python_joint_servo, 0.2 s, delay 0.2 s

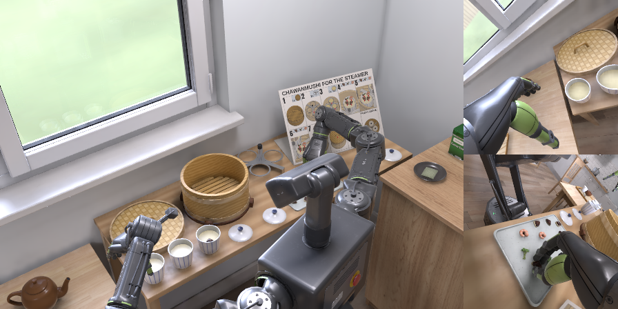R joints 89 74 -100 50 126 -104 -127, 361 -559 20, 0 1 -100, -24 97 0, 9, tips 15 34 124, 24 57 126, 6 59 125, -10 41 64, -21 39 58. L joints 105 67 -80 124 77 -86 57, 439 251 193, 0 0 -100, -100 1 0, 96, tips 15 12 123, 21 -106 124, 4 -106 125, -13 -107 122, -28 -104 102. Torso joints 310. Base. Camera -426 769 1263, 54 -59 -60, -76 -65 -5
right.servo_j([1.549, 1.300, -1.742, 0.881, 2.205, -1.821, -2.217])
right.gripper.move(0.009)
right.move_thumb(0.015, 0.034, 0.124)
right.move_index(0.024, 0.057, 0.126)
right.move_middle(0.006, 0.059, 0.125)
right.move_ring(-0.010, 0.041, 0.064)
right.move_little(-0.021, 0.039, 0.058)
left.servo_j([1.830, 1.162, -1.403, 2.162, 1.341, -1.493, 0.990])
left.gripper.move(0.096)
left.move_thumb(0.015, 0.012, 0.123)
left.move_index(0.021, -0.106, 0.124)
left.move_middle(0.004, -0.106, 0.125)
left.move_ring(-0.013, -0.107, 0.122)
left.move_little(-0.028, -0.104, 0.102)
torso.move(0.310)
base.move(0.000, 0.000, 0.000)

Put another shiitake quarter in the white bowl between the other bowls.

right.servo_j([1.561, 1.298, -1.738, 0.877, 2.199, -1.836, -2.211])
right.gripper.move(0.000)
right.move_thumb(0.015, 0.039, 0.123)
right.move_index(0.024, 0.057, 0.125)
right.move_middle(0.006, 0.058, 0.125)
right.move_ring(-0.010, 0.041, 0.063)
right.move_little(-0.021, 0.039, 0.057)
